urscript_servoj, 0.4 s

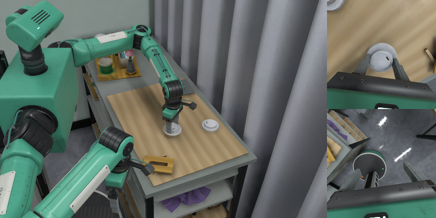R joints 121 85 -101 136 -74 102 -114, 355 -374 258, -1 0 -100, -23 -97 0, 110. L joints 87 36 -101 106 84 -79 40, 547 134 64, 1 0 -100, -52 -85 -1, 57. Torso joints 625. Base. Camera 450 -998 1080, 4 78 -63, 100 -4 1
servoj([2.1130, 1.4872, -1.7703, 2.3770, -1.2848, 1.7755, -1.9950]) # right
rq_move(0) # right
servoj([1.5268, 0.6347, -1.7571, 1.8587, 1.4602, -1.3728, 0.6909]) # left
rq_move(122) # left
set_torso([0.625])
set_base([0.000, 0.000, 0.0000])

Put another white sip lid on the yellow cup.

servoj([2.1163, 1.4853, -1.7674, 2.3738, -1.2797, 1.7801, -1.9951]) # right
servoj([1.5589, 0.8995, -1.7688, 2.0677, 1.4570, -1.3923, 0.6311]) # left
rq_move(127) # left
set_torso([0.623])
set_base([0.000, 0.000, -0.0005])
